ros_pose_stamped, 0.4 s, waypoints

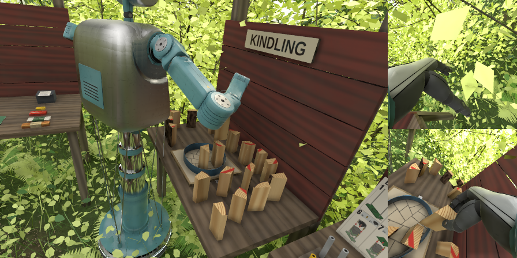R 304 -350 1069, -1 -3 -100, 66 75 -3, 26, tips 15 24 124, 22 65 125, 4 64 126. L 361 501 1034, 0 0 -100, -88 -48 0, 96, tips 15 12 123, 21 -106 124, 4 -106 125. Base. Camera -546 -843 1487, 70 55 -46, 65 -76 8
right_pose: {position: {x: 0.3044, y: -0.3495, z: 1.0686}, orientation: {x: 0.351, y: 0.936, z: -0.014, w: 0.001}}
right_gripper: {position: 0.0258}
right_thumb: {thumb_x: 0.0153, thumb_y: 0.0237, thumb_z: 0.1244}
right_index: {index_x: 0.0218, index_y: 0.0649, index_z: 0.1254}
right_middle: {middle_x: 0.0041, middle_y: 0.0640, middle_z: 0.1256}
left_pose: {position: {x: 0.3611, y: 0.5013, z: 1.0341}, orientation: {x: -0.859, y: 0.512, z: 0.002, w: 0.000}}
left_gripper: {position: 0.0960}
left_thumb: {thumb_x: 0.0152, thumb_y: 0.0120, thumb_z: 0.1231}
left_index: {index_x: 0.0212, index_y: -0.1057, index_z: 0.1242}
left_middle: {middle_x: 0.0041, middle_y: -0.1062, middle_z: 0.1253}
base: {forward: 0.0000, left: 0.0000, turn_left: 0.000}

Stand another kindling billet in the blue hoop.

right_pose: {position: {x: 0.3032, y: -0.3503, z: 1.0030}, orientation: {x: 0.346, y: 0.938, z: -0.013, w: 0.001}}
right_gripper: {position: 0.0112}
right_thumb: {thumb_x: 0.0170, thumb_y: 0.0426, thumb_z: 0.1197}
right_index: {index_x: 0.0206, index_y: 0.0529, index_z: 0.1216}
right_middle: {middle_x: 0.0047, middle_y: 0.0582, middle_z: 0.1235}
left_pose: {position: {x: 0.3612, y: 0.5016, z: 1.0340}, orientation: {x: -0.859, y: 0.512, z: 0.002, w: 0.000}}
base: {forward: 0.0000, left: -0.0001, turn_left: 0.000}
